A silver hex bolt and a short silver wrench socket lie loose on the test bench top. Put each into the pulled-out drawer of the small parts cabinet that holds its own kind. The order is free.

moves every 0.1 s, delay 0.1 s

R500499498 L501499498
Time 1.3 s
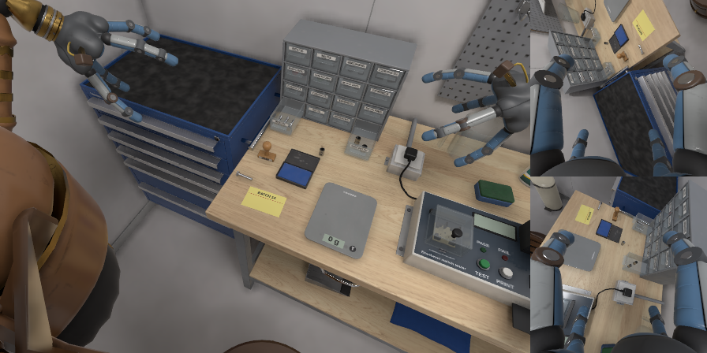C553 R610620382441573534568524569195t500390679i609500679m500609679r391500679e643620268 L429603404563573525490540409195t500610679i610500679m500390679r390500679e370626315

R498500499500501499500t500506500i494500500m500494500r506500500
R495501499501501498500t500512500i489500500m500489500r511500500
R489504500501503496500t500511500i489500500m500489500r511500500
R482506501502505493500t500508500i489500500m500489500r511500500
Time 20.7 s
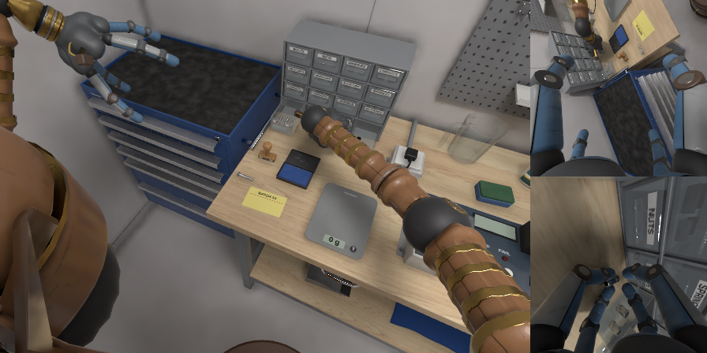C553 R566690444542572556587451498023t500478679i522500679m500521679r474502679e580620311 L429603404563573525490540409195t500610679i610500679m500390679r390500679e371626314

R500499498t500506500i495500500m500495500
R500499497t500507499i495500500m500494500
R499497496t500508499i495500500m500494500
R498494494499500501500t500508499i494500500m500494500
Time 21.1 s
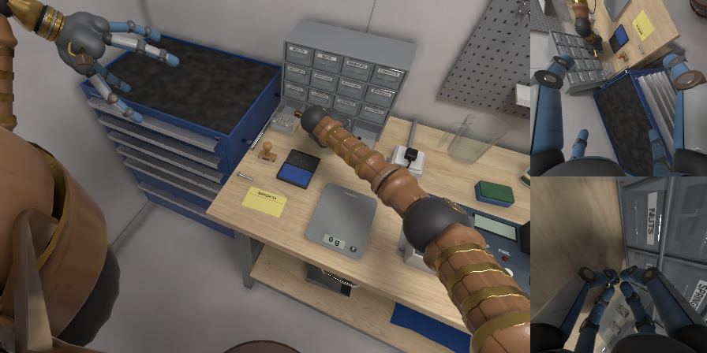C553 R566690444542572556587451498011t500484680i517500679m500515679r473503680e580621310 L429603404563573525490540409195t500610679i610500679m500390679r390500679e371626314

R497491492498499502500t500507499i494500500m500494499
R496486489497498503500t500506499i494500499m500494499
R496482488495497505500i493500499m500494499e513494501
R497480489493496506500t500505497i493500496m500494497r506500498
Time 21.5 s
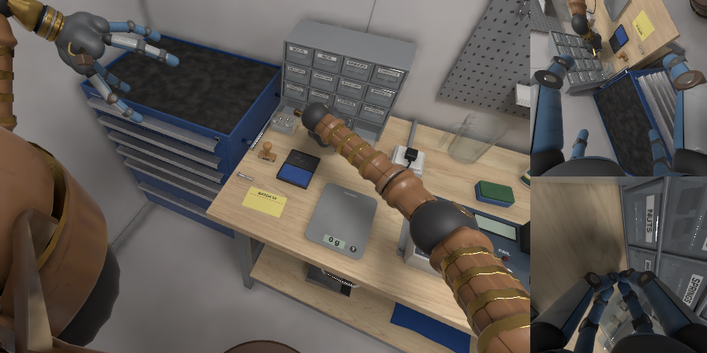C553 R564686440538575554589454502000t500491680i513500681m499510680r474500679e586621309 L429603404563573525490540409195t500610679i610500679m500390679r390500679e371626314

R498480490492496506500t500510494i485500491m501487492r513500494
R499484492494497505500t500515492i479499487m501481488r519500491
R499490495496498504500t500515492i478499487m502481488r515500492
R500495497t500514492r510500495
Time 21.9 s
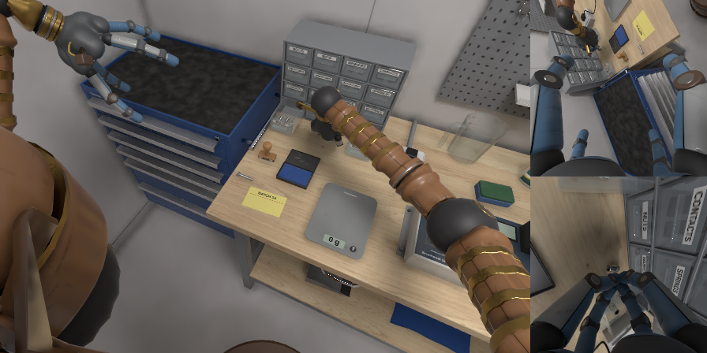C553 R562679436529583548592462511000t500493679i511502680m498508679r485500675e590619309 L429603404563573525490540409195t500610679i610500679m500390679r390500679e371626314

hold
Rt500507495i488499493m502489494r501500500
Rt500503497i494499496m501495497r495500502
Rt500503498m501495497
R501500501501502499500t500500498i497500497m501499498r497500502
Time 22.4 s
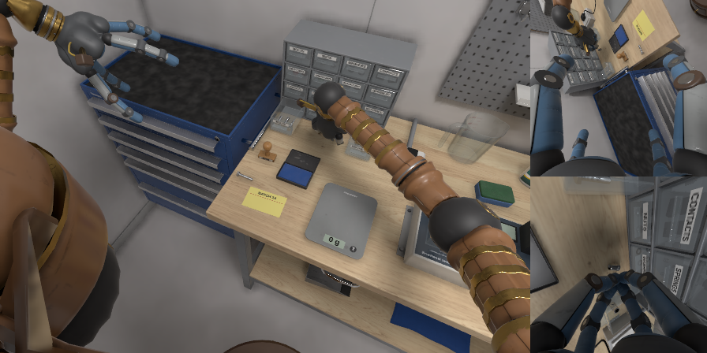C553 R562678436528584547592463512000t500492679i512502680m498508679r483499676e591618309 L429603404563573525490540409195t500610679i610500679m500390679r390500679e371626314

R502503504502505497500t500495499i502500499m501505499r501501502
R503506507504509495500t500491499i506500499m501509500r502501502
R504509509506512494500
R504511509507514494500t500495501m501506501
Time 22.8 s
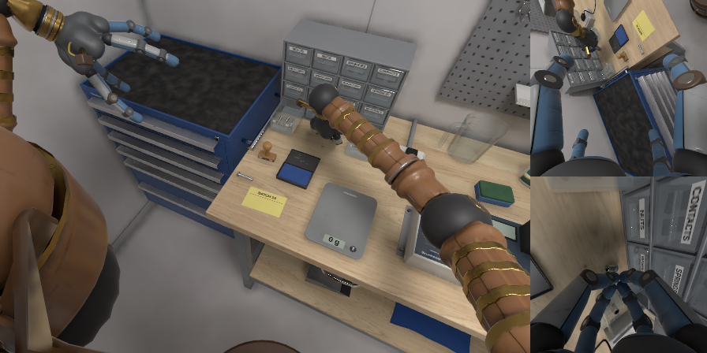C553 R564681439537580547591458501009t500485678i515501679m498514678r482500679e582617312 L429603404563573525490540409195t500610679i610500679m500390679r390500679e371626314

R505512507506513493500i501499501
R505511504505510494500m501501500
R505509502504506497500m501500500
R505507501t500501500
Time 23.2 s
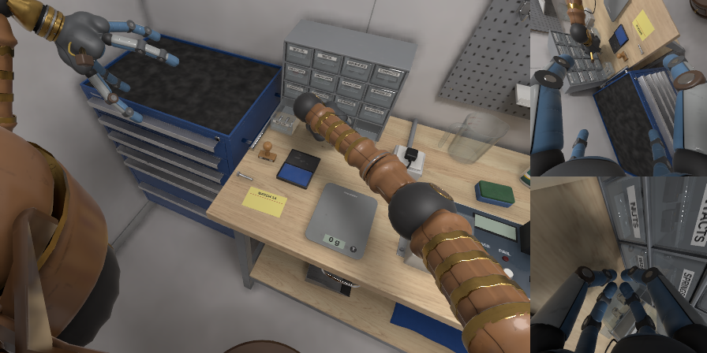C553 R566686443551573545585451482016t500482679i518501679m499517679r483500679e569614315 L429603404563573525490540409195t500610679i610500679m500390679r390500679e371626314

R504506501i499499499
R503504500
R502503499
R500502497r498498502
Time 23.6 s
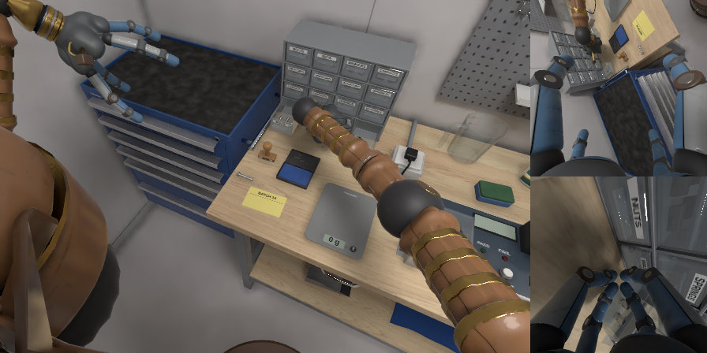C553 R568689444552572546585451480015t500483679i517500679m500517679r485502677e566614316 L429603404563573525490540409195t500610679i610500679m500390679r390500679e371626315

R499501496r497497502
R497501494r496496502
R494501491r495495503
R492500490r495494503
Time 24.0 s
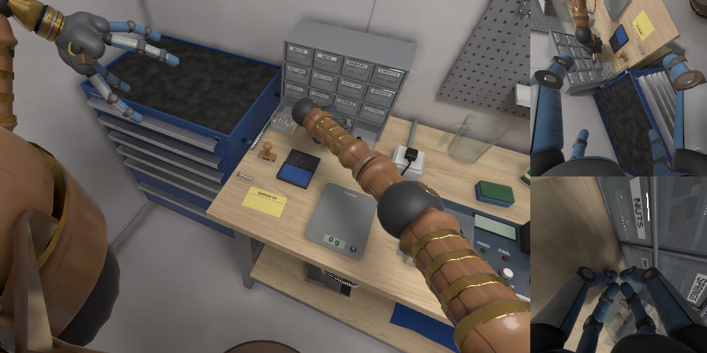C553 R566689443552572546585451480014t500483679i517500678m500517679r486503677e568615315 L429603404563573525490540409195t500610679i610500679m500390679r390500679e371626314

R491500489r494494503
R491501489r494494503e498501501
R491501489r494494503
R491501489r493494503
